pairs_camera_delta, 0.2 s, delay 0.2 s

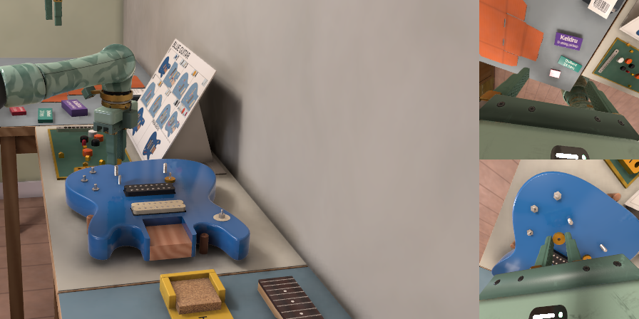R -274 -5 1482, -7 93 35, 36 -30 88, 23. L -586 -444 2097, -7 94 34, 47 33 -82, 110. Base. Camera 627, 7 -94 -34

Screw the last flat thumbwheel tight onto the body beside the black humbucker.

R: position x=+9 y=+22 z=-10 rotation rx=-0.2 ry=-9.4 rz=-3.7 grip=-6 | L: position x=+0 y=+0 z=+0 | base forward=+0 left=+0 turn_left=+0.0
